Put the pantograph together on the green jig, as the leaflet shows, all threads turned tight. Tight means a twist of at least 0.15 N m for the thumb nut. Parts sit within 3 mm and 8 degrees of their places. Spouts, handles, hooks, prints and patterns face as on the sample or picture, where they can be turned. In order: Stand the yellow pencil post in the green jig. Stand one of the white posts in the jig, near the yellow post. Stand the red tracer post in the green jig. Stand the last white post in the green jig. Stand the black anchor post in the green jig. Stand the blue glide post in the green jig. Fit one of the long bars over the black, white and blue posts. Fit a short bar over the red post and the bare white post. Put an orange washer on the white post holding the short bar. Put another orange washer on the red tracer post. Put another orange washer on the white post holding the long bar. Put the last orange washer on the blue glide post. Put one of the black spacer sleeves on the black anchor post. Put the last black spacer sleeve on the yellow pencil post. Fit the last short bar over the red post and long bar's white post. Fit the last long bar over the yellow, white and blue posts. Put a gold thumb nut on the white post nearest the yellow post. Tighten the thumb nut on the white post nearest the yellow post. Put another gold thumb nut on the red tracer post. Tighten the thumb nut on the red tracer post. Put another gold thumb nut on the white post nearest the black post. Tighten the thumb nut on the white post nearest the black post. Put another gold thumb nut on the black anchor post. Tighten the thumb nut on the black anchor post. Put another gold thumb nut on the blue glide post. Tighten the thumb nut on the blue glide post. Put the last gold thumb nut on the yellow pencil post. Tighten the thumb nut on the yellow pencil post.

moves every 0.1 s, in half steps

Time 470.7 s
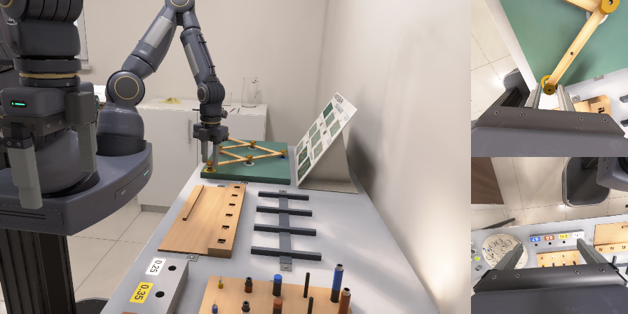C518 R446546353500600500514500599110e385457392 L483595520500600500590500457032e454472553

L498500500500396500500
L500500500500396500500e502494486
L500498500500396500500
L500498502500394500500
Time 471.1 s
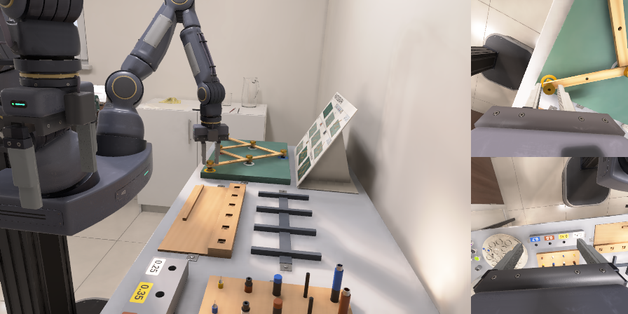C518 R446546353500600500514500599110e385457392 L483595520500600500594500534032e454470549

L498498500500396500500
L498498500500396500500
L498500500500396500500
L498500502500394500500
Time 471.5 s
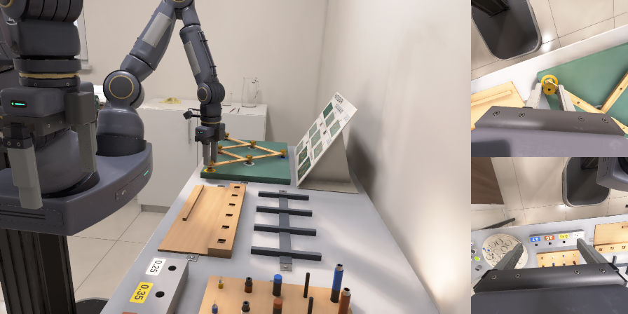C518 R446546353500600500514500599110e385457392 L483595520500600500542500591032e455468544

L498500502500394500500
L498498502500396500500
L498498500498398500500
L498498500498396500500
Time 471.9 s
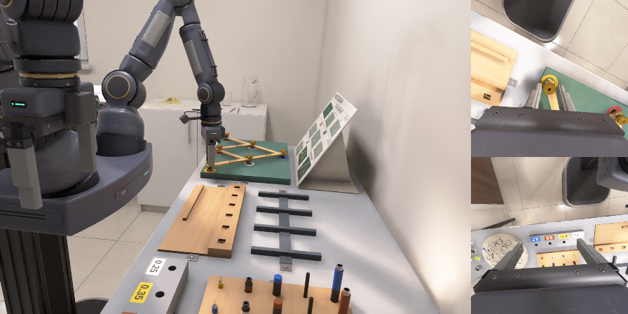C518 R446546353500600500514500599110e385457392 L483595520500600500475500597032e455466539

L498500500500394500500e502494480
L498500500500394500500
L498500502500394500500
L498498500500396500500
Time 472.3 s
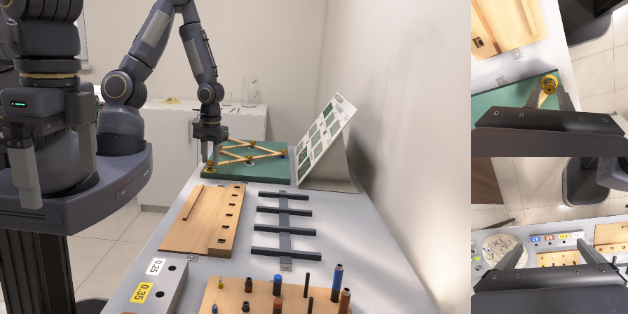C518 R446546353500600500514500599110e385457392 L483595520500600500408500540032e456464534

L498498500500396500500
L498498500500396500500
L498498500500396500500
L498500500500398500500
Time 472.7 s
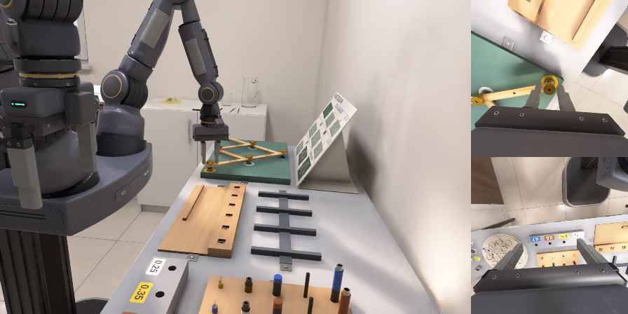C518 R446546353500600500514500599110e385457392 L483595520500600500407500463032e456463527

L500500502500414500500
L500498502500434500500
L498498500500462500500
hold
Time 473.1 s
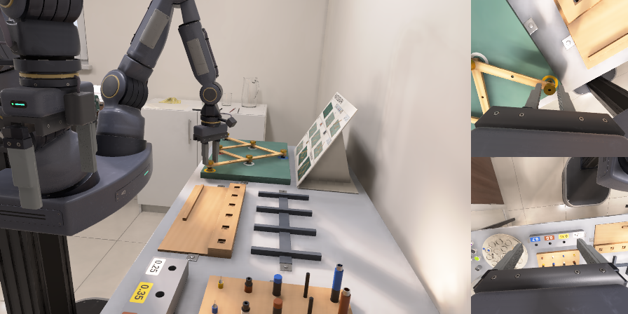C518 R446546353500600500514500599110e385457392 L483595520500600500430500429032e457463522

hold
L498500502500502498468
hold
L498498502500500500500
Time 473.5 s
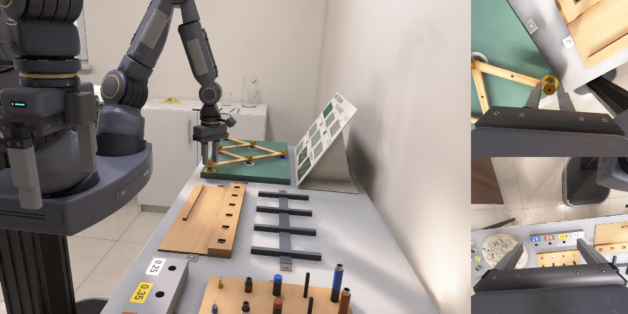C518 R446546353500600500514500599110e385457392 L483595520500600500429500429029e457463522

hold
hold
hold
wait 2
L498500500500526500500
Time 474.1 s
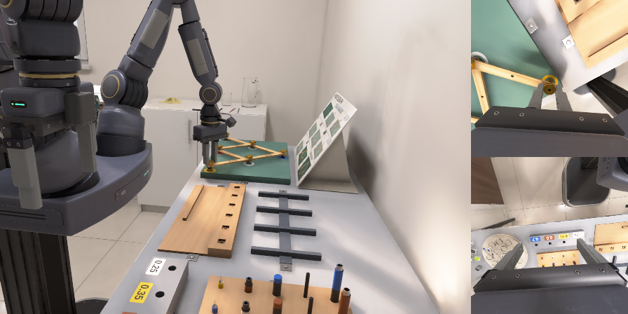C518 R446546353500600500514500599110e385457392 L483595520500600500429500429024e456463522

L498500500500556500500e497502526
L498500500500580500500
L498500500498596500500
L498500500498602500500
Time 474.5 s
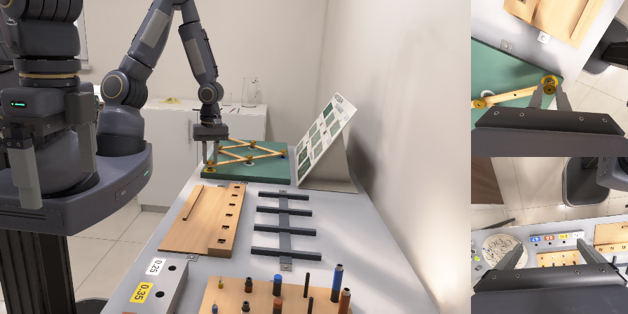C518 R446546353500600500514500599110e385457392 L483595520500600500401500487024e456463528

L498500500500602500500
L498500500500604500500
L498500502500604500500
L500500502500604500500
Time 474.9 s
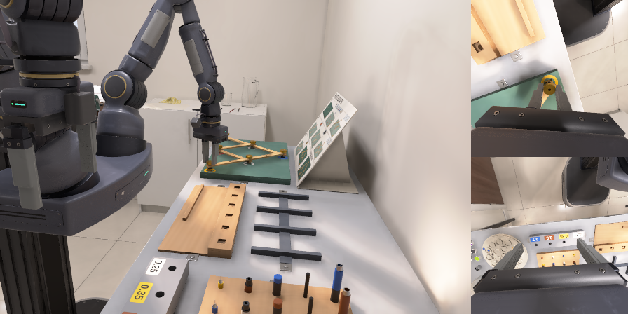C518 R446546353500600500514500599110e385457392 L483595520500600500421500562024e455464534

L500500500500604500500
L500500500500604500500
L498500500500604498500
L498500500500606498500
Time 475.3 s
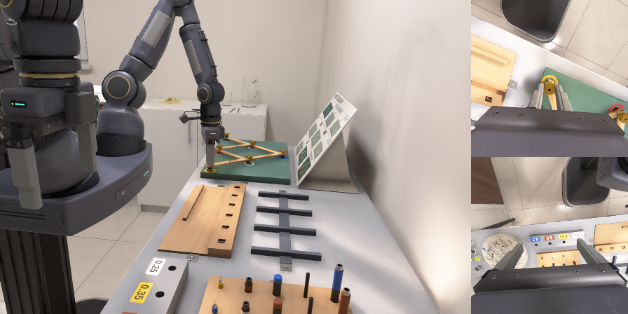C518 R446546353500600500514500599110e385457392 L483595520500600500479500598024e455466539

L498500500500604500500
L500500502500602500500
L500500502500604500500e499512530
L500500500500606500500
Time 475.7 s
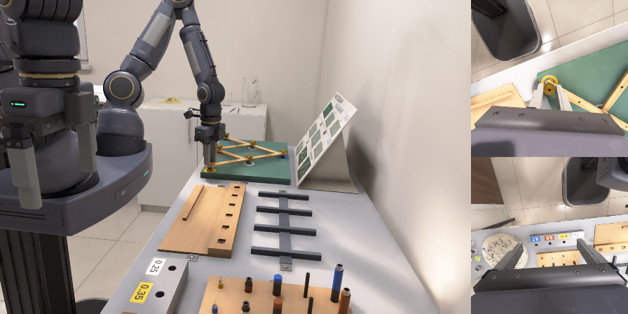C518 R446546353500600500514500599110e385457392 L483595520500600500562500579024e454468545

L498500500500606500500
L498500500500606498500
L498500500500606498500
L500500502500604500500
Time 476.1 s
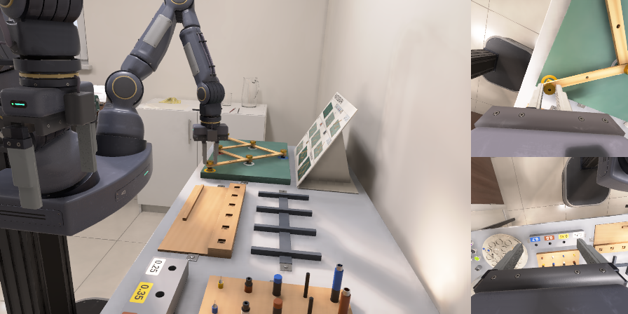C518 R446546353500600500514500599110e385457392 L483595520500600500598500521024e454470550

L500500502500606500500
L500500500500606500500
L500500500500604498500
L500500500500604498500
